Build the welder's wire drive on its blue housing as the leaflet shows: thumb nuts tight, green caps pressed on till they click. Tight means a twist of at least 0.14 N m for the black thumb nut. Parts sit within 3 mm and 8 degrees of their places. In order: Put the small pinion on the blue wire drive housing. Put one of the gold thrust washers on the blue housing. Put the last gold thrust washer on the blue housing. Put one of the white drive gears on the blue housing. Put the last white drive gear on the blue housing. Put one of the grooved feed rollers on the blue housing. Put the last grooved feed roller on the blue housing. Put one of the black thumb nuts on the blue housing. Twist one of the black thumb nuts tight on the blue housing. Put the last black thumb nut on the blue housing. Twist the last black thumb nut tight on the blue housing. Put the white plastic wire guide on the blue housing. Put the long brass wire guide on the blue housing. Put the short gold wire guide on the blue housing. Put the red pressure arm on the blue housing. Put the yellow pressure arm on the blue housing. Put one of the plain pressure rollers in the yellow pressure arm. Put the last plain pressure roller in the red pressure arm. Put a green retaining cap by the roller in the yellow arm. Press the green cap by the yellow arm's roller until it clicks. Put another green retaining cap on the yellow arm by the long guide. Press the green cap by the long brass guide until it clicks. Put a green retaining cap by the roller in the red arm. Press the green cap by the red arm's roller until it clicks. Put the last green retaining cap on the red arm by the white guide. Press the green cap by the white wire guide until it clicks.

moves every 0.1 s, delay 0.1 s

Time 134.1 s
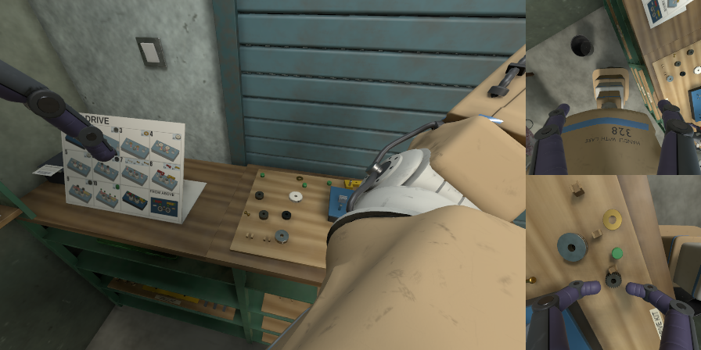C541 R600631321500600500440500420032t500475630i500524631e595504319 L456529278500600500558500581126t500575646i500426647e459481211 E446540

R500504499
R501504499
R500505499
R500505499
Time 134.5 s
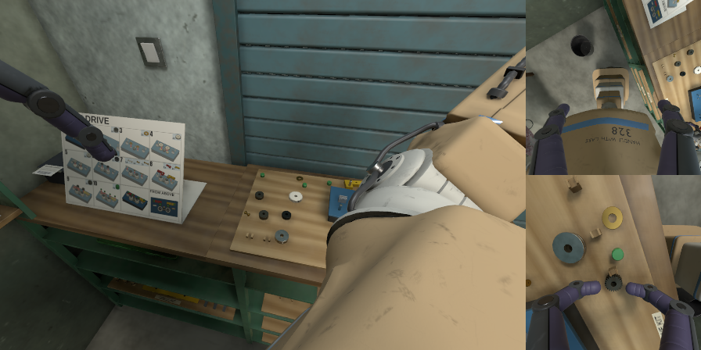C541 R600633321500600500440500420032t500475630i500524631e596506320 L455529278500600500558500581126t500575646i500426647e459481211 E446540

R500505499
R500504498
R500504498
R500504499
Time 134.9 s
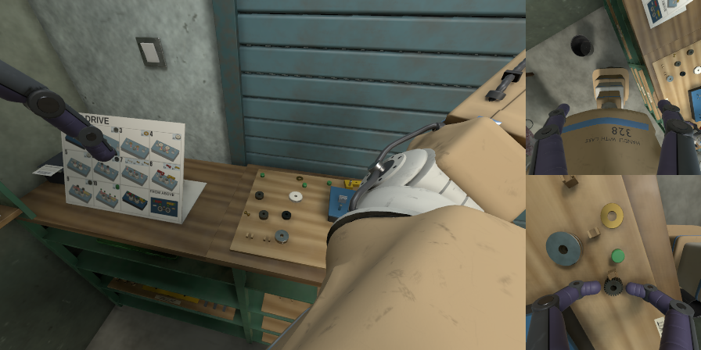C541 R600636321500600500440500420032t500475630i500524631e597509321 L455529278500600500558500581126t500575646i500426647e459481211 E446540

R500504499
R500498499
hold
hold
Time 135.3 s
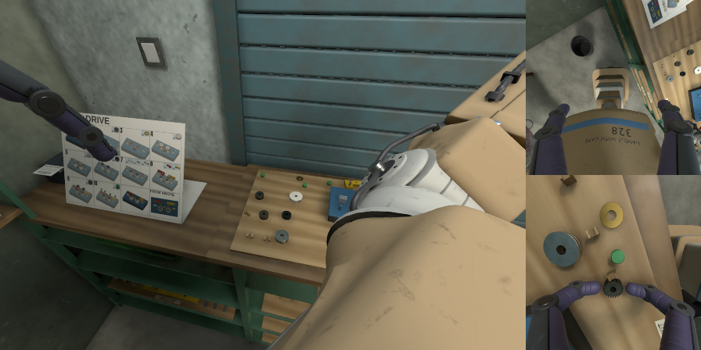C541 R600636321500600500440500420032t500475630i500524630e597510322 L456529278500600500558500581126t500575646i500426647e459481211 E446540

R500499499
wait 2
Rt500505500i500495500
hold
Ri500495500
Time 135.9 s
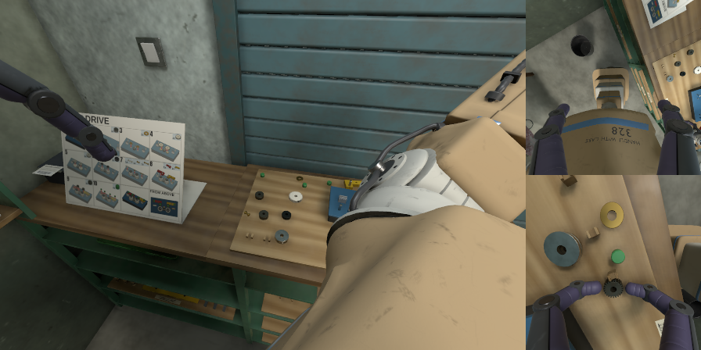C541 R600637321500600500440500420028t500478630i500522631e597510322 L456529278500600500558500581126t500575646i500426647e459481211 E446540

Rt500503500i500495500
Ri500495500
Rt500502500i500495500
Rt500503500i500498500
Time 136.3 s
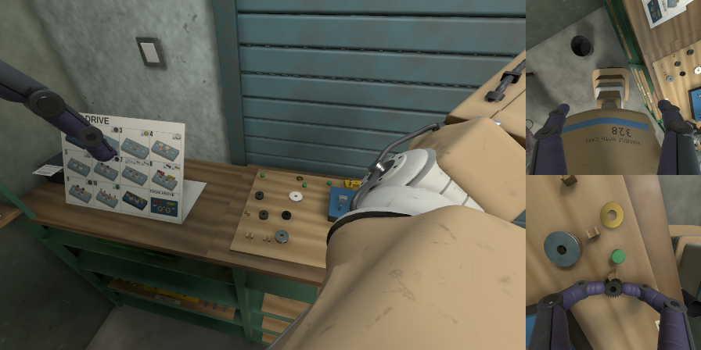C541 R600637321500600500440500420019t500481630i500517631e597510322 L455529278500600500558500581126t500575646i500426647e459481211 E446540

Rt500500499i500498499
Rt500502498i500494497
Rt500504497i500490495
Rt500505497
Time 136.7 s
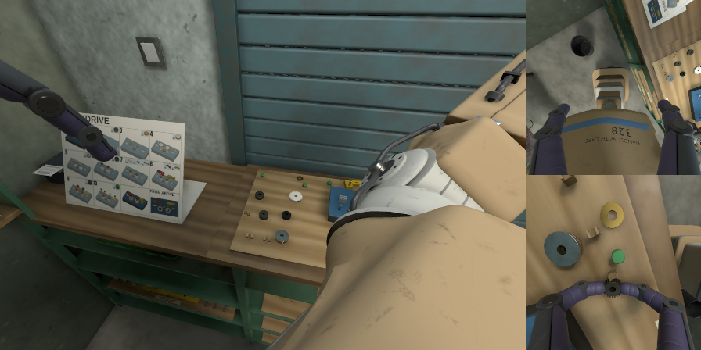C541 R600637321500600500440500420017t500482630i500515630e597510322 L456529278500600500558500581126t500575646i500426647e459481211 E446540

Rt500507497i500491495
Ri500491496
hold
hold
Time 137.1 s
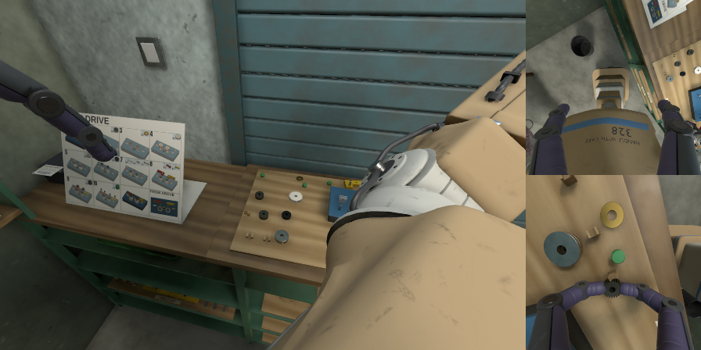C541 R600637321500600500440500420015t500483629i500514630e597510322 L455529278500600500558500581126t500575646i500426647e459481211 E446540

R500488500i500490495
R499477503500501500500
R495473512500505500500
R491476525500510500500
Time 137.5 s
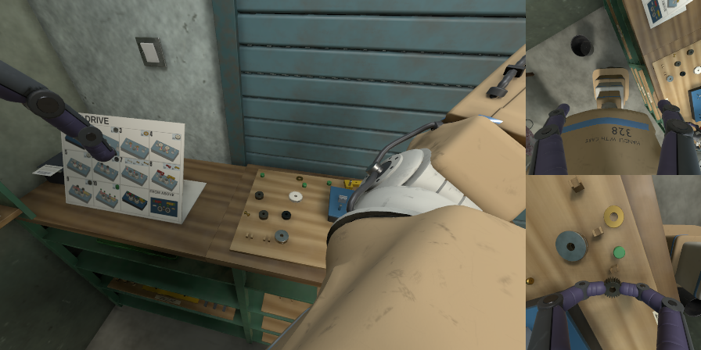C541 R599631322500600500439500421015t500483629i500515630e595505320 L455529278500600500558500581126t500575646i500426647e459481211 E446540

R487476540500518500500
R484475552500525500500
R481475557500529500500
R481478557500530500500
